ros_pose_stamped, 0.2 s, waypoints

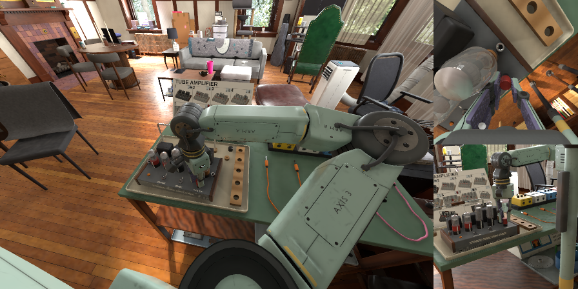R 481 177 96, 0 -1 -100, -61 -79 0, 19. Base. Camera 234 26 536, 69 23 -69, 32 -95 0
pose: {position: {x: 0.4807, y: 0.1773, z: 0.0964}, orientation: {x: 0.947, y: -0.322, z: 0.001, w: 0.003}}
gripper: {position: 0.0190}
base: {forward: 0.0000, left: 0.0000, turn_left: 0.000}

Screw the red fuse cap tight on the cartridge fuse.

pose: {position: {x: 0.4816, y: 0.1777, z: 0.0964}, orientation: {x: 0.947, y: -0.322, z: 0.003, w: 0.001}}
gripper: {position: 0.0292}
base: {forward: -0.0002, left: -0.0001, turn_left: 0.000}
